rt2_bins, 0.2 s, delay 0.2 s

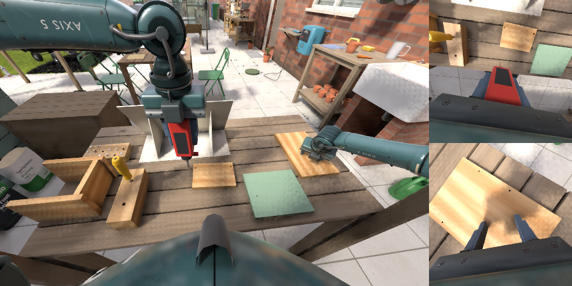R 569 -429 33, 40 -28 -87, -58 -82 0, 59. L 376 75 307, -1 -1 -100, 0 -100 1, 42. Base. Head 0 44. Camera 109 3 552, 72 0 -69, 0 -100 0

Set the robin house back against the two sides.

0 106 125 129 128 128 128 117 128 128 128 128 128 128 181 128 128 128 128 128
